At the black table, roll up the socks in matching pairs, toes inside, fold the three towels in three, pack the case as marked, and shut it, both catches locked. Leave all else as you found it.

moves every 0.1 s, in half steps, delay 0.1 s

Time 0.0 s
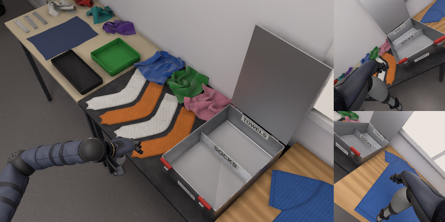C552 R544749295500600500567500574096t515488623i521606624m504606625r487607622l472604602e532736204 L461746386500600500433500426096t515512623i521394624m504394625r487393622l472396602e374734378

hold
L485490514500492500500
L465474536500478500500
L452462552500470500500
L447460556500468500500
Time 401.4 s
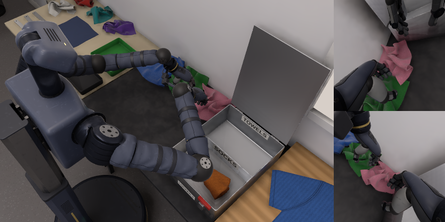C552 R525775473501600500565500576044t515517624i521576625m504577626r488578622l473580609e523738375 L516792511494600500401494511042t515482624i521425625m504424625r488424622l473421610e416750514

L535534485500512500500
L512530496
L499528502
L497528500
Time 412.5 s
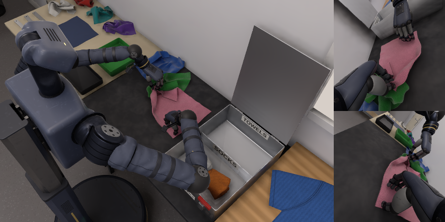C552 R501808463500600500450500587043t515518624i521576625m504576625r488577622l473579609e520742366 L481798521500600500407500538001t517463625i519447626m505448627r487453622l472451609e380754527

R500514500 L531506512
hold
R501506498m500501500
Ri500501501
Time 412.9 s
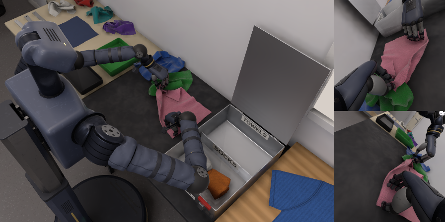C552 R500810463500600500450500587043t515518624i521575625m504575625r488577622l473579609e520743367 L486799523500600499406500535001t517463625i519447626m505448627r487453622l472451609e386754525

hold
Rm500502501
hold
Ri500502500
hold
Rm499501500
hold
Rt500503500i500497500m500497500r500496500l500498500
R499506502t500504500i500495500m500496500r500495500l500496500 Lt501476489i501512495m500505496r499494501l499494501
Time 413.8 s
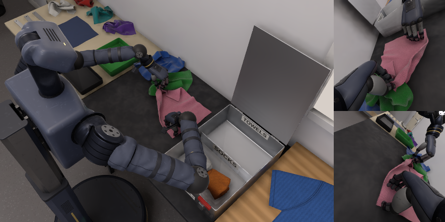C552 R501810463500600500450500587043t515518624i521575625m504576625r488576622l473579609e520743367 L486799523500600500406500535001t517463625i519447626m505448627r487453622l472451609e386754525

R498506503i500495500m500496500r500495500l500496500 Lt499499497i502492500m499489500r499484501l498485502
R498506503t500504500i500495500m500496500r500495500l500496500 Lt498517500i502482500m499480499r500475500l500474500
R498506503t500504500i500495500m500496500r500495500l500496500 Lt498521500i501482500m500484499r500482500l501480499
R498506506t500504500i500494500m500496500r500495500l500496500 Lt498520501i500484499m500487499r501491499
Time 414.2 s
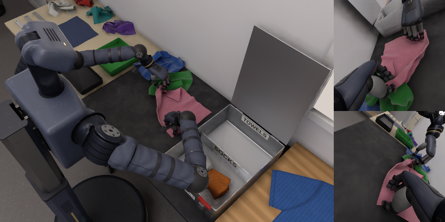C552 R500810464500600500450500587035t515521624i521570626m504571625r488569622l473573609e519744367 L486799523500600500406500535022t516471624i521434626m504433626r487433622l471430610e386754526

R498506506t500504500i500494500m500496500r500495500l500496500 Lt500508500i500493499r501493500l501494499
R498506503t500505500i500494500m500496501r500495500l500495500 Lt500501500
R498506503t500505500i500494500m500496501r500495500l500495500 Lr500496500l501498500
R498506503t500505500i500494500m500496500r500495500l500495500
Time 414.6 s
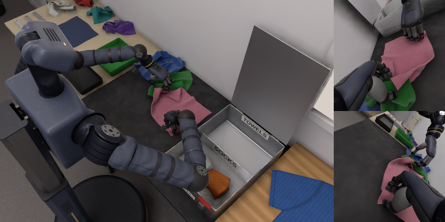C552 R499809465500600500450500587025t515524624i521563626m504565625r488563622l472568609e519744368 L486799523500600500406500535044t515483625i521424625m504424625r488424622l472422609e386754526

R498506503t500505500i500494500m500495500r500495500l500495500 L500498500
R498506503t500506500i500493500m500495500r500494500l500494500 L502486501
R497506505t500506500i500493499m500495500r500494500l500494500 L503472500
R497508505t501506500i500492499m500495500r500494500l500494500 L503462500
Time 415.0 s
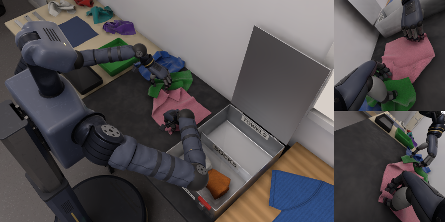C552 R499809466500600500450500587014t514529625i521556626m504559625r488556622l472561609e519744370 L486797523500600500406500534043t515482625i521424625m504424625r488424622l473422609e386754526

R498508503t501503499i500493499m500495500r500494500l500494500 L502460497
R498506503i500494499m500495500r500494500l500494500 L504462498
R498506503i500495498m500495500l500494500 L504464498
Ri500497499m500495500l500495500 L503462500
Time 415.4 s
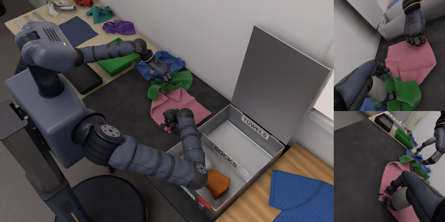C552 R498810468500600500450500587007t514529625i521549625m504553625r487549622l472553610e519745371 L487789522500600500406500534043t515482625i521424625m504424625r488424622l473422609e387751527

R498506499m500495500 L501464498
Rt501508498m500499499 L501476498
Rt502521495i499492497m501497498
Rt504532488i498486493m501494496
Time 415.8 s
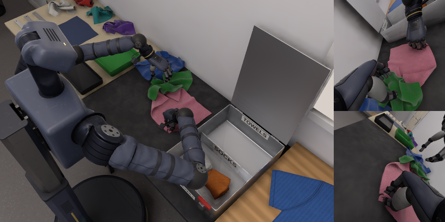C552 R498810468500600500450500587005t515529624i521548625m504549625r488547622l472549610e519745371 L487783522500600500406500535043t515482625i521424625m504424625r488424622l473422609e388749529

Rt504534486i498484492m501492496
Rt504534486i497483492m500491496
Rt504533486
hold
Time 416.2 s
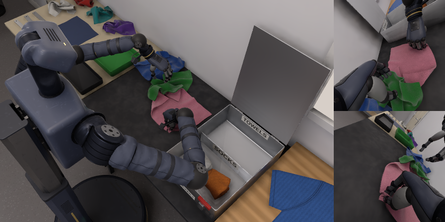C552 R498810468500600500450500587002t515532624i521548625m504550625r488548622l472549610e519745371 L487783522500600500406500535043t515482625i521424625m504424625r488424622l473422609e388749529

Rt504534485i497482491m502489495
hold
R495498494
R489490488
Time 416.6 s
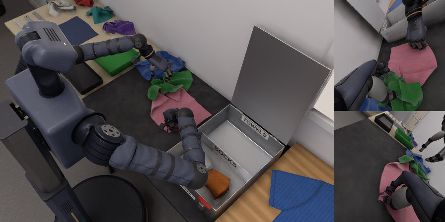C552 R498809468500600500450500587002t515532625i521548625m508549626r488547622l472549610e519745371 L487783522500600500406500535043t515482625i521424625m504424625r488424622l473422609e388749529

R487482484
R484478484 L502500497
R478484480 L523500482500504500500
R468492473500502500500 L548500463500506500500
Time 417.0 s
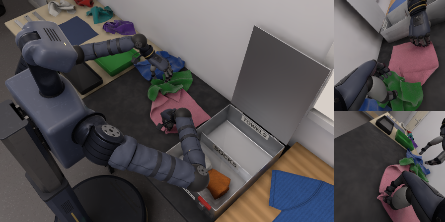C552 R495806465500600500450500587002t515532625i521548625m508549626r487548622l472549610e520743368 L488783522500600499406500535043t515482625i521424625m504424625r488424622l473422609e388749529

R463498469 L564500450502508501500
R464498468500502500500 L567498446503510500500
R461500468e497496476 L565498448501510498500
R458498469500502500500e497496476 L563500449498510499500
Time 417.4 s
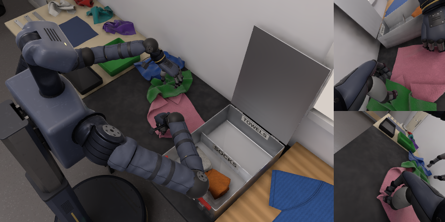C552 R488805458500600500452500588002t515532625i521548625m508549626r488547622l472549610e519743363 L501783512500600500409500541043t515482625i521424625m504424625r488424622l473422609e401748525

R458498469499502502500 L555512446500510500500
R463500469499502502500 L544526443501508498500
R476500478500502500500 L538534439501508498500
R489500492 L534534441500510500500
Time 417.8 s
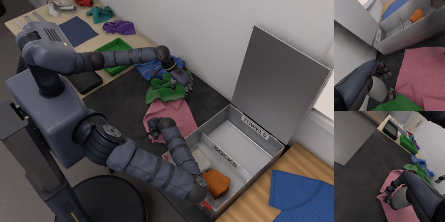C552 R479805451500600500453500588002t515532625i521548625m508549626r488547622l472549610e518743358 L512787500500600500412500547043t515482625i521424625m504424625r488424622l473422609e413748518

L523522460
L510508485
R500500500 L501502498
hold
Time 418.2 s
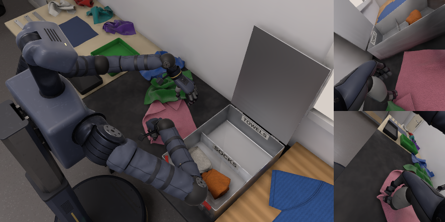C552 R479805451500600500453500588002t515532625i521548625m508549626r488547622l472549610e517743357 L517791493499600500414500550043t515482625i521424625m504424625r488424622l473422609e419749512

hold
hold
hold
L502508480500512500500
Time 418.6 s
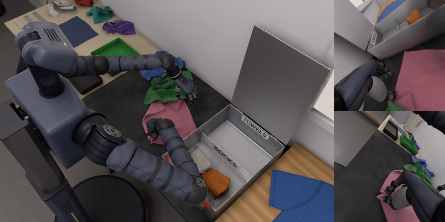C552 R479805451500600500453500588002t515532625i521548625m508549626r488547622l472549610e517743357 L517791493500600500414500550043t515482625i521424625m504424625r488424622l473422609e419749512

L504516459500526500500
L505520447500532500500
L507518449500530500500
L505518450500530500500
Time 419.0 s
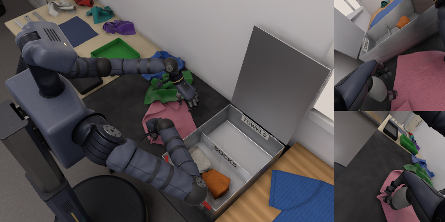C552 R479805451500600500453500588002t515532625i521548625m508549626r488547622l472549610e517743357 L518794485500600500424500565043t515482625i521424625m504424625r488424622l473422609e422749509

L505520450500530500500e527490475
L505520450498530499500e529486476
L507520451498528499500e530482475
L511522452500518500500e530484475
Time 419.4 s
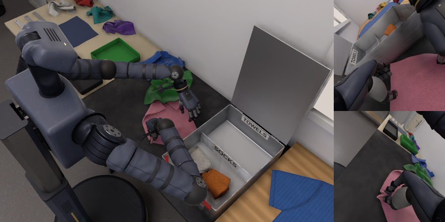C552 R479805451500600500453500588002t515532625i521548625m508549626r488547622l472549610e517743357 L519798474500600500440500580043t515482625i521424625m504424625r488424622l473422609e428748503

L519526455e529484472
L521530456e527488468
L520528460e526488467
L512526476e517494475
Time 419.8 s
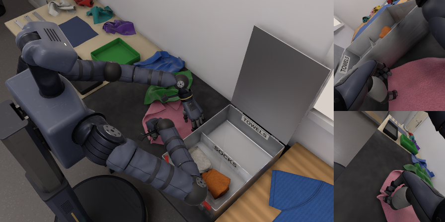C552 R479805451500600500453500588002t515532625i521548625m508549626r488547622l472549610e517743357 L523804465499600500444500583043t515482625i521424625m504424625r488424622l473422609e434744497

L503524492e506498487
L500524500e503500492
L499522502e503502492
L500512500e501502496
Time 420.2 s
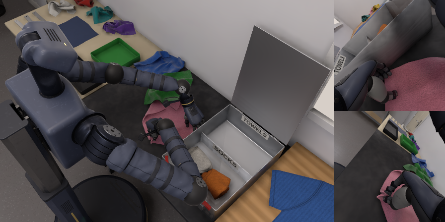C552 R479805451500600500453500588002t515532625i521548625m508549626r488547622l472549610e517743357 L524809463500600500444500583043t515482625i521424625m504424625r488424622l473422609e437743493

Le498502499
hold
hold
L498506503t500494499i500504500m500504500r500505500l500504500
L497506505
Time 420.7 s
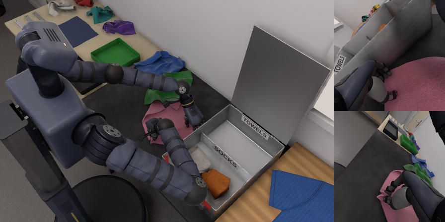C552 R479805451500600500453500588002t515532625i521548625m508549626r488547622l472549610e517743357 L524809462500600500444500583043t515483625i521425625m504425625r488424622l473422609e437743492

L495506507t500495500i500505500m500504500r500505500l500504500e499494509
L494506508t500497500i500504500m500504500r500505500l500505500e499490512
L493506510t500497500i500504500r500505500l500505500e498494510
L494506508t500497500i500505500m500504500r500505500l500505500e497496508
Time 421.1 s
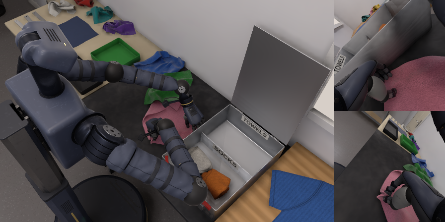C552 R479805451500600500453500588002t515532625i521548625m508549626r488547622l472549610e517743357 L524810463500600500444500583031t515476624i521430625m504430625r488431622l472428609e437742494

L494506508t500497500r500505500l500505500e499496509
L494506508t500497501i500505500m500503501r500505500l500505500e499496509
L494506508t500497501i500505500m500503501r500505500l500505500
L493506510t500497500i500505500m500504500r500505500l500505500
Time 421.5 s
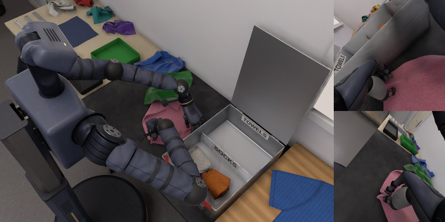C552 R479805451500600500453500588002t515532625i521548625m508549626r488547622l472549610e517743357 L523809464500600500444501583022t515472624i521435625m504434625r488437622l472435609e437741496

L493506510t500495500i500505500m500505500r500505500l500505500
L493506510t500496500i500505500m500504500r500505500l500506500
L494506508t500496500i500505500m500504500r500505500l500506500
L494506508t500496500i500506500m500504501r500505500l500506500
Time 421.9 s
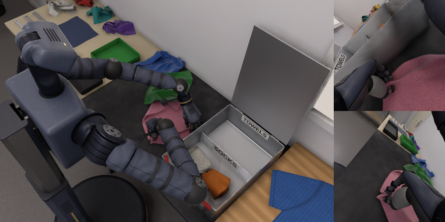C552 R479805451500600500453500588002t515532625i521548625m508549626r488547622l472549610e517743357 L522809466500600500444500583011t515466624i521440626m504440625r488444622l472442609e436741497

L494506508t500496500i500506499m500504500r500506500l500506500
L496506509t500495500i500507499m500505500r500506500l501506500
Lt501494500i500507499m500505500r500505500
Lt501493500i499507499m500505500
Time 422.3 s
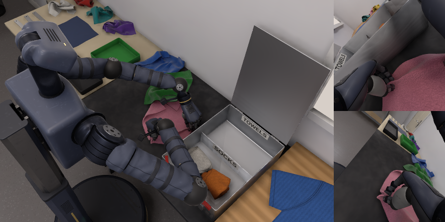C552 R479805451500600500453500588002t515532625i521548625m508549626r488547622l472549610e517743357 L522809466500600500444501583005t514464625i522444626m504444625r487451622l472449610e435741498

Lt501498499i499502499m500506500
Lt501490497i499506498m500503498
Lt503477492i499513495m500506496
Lt504466486i499519493m501508495
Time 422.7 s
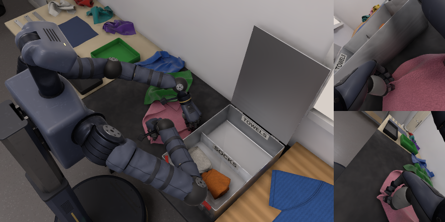C552 R479805451500600500453500588002t515532625i521548625m508549626r488547622l472549610e517743357 L521809466500600500444500583003t514464625i521446626m504446626r487453622l473451609e435741498

L498508503t505464483i498520491m501510495
hold
Li493516493
Li495517492
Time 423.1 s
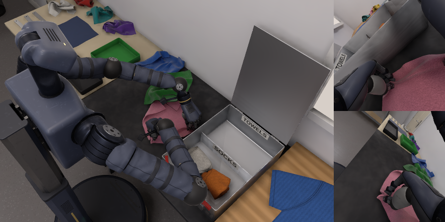C552 R479805451500600500453500588002t515532625i521548625m508549626r488547622l472549610e517743357 L521809467500600500444500583000t513461625i523448626m504444626r487453622l473451609e435741499

Li498518492
hold
hold
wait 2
R502492501 L496490512500494500500
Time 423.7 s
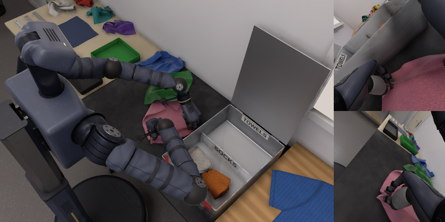C552 R479805451500600500453500588002t515532625i521548625m508549626r488547622l472549610e517743357 L521809467500600500444500583000t512461625i520448626m504444626r487453622l473451609e435741499

R499482502 L493470524500490500500
R498478503 L494456530500486500500
R496474502 L492452529500486500500
R498458503 L491442530500486500500
